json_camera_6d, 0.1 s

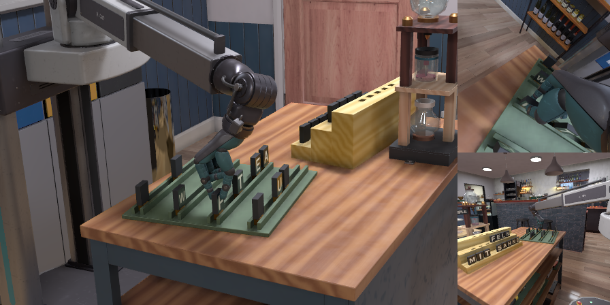R -22 84 1573, 17 97 19, -91 8 40, 0, tips 15 38 122, 16 61 122, 6 33 81, -8 29 71, -16 30 61. Camera 664, -5 -94 -33
{"arm": {"position": [-0.022, 0.084, 1.573], "rotation": [-0.375, 0.238, -0.896, -0.911, 0.081, 0.404], "gripper": 0.000, "thumb": [0.015, 0.038, 0.122], "index": [0.016, 0.061, 0.122], "middle": [0.006, 0.033, 0.081], "ring": [-0.008, 0.029, 0.071], "little": [-0.016, 0.030, 0.061]}}

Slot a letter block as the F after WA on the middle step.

{"arm": {"position": [-0.022, 0.080, 1.571], "rotation": [-0.375, 0.238, -0.896, -0.911, 0.082, 0.404], "gripper": 0.000, "thumb": [0.017, 0.053, 0.116], "index": [0.018, 0.047, 0.118], "middle": [0.006, 0.032, 0.077], "ring": [-0.008, 0.028, 0.067], "little": [-0.016, 0.030, 0.060]}}
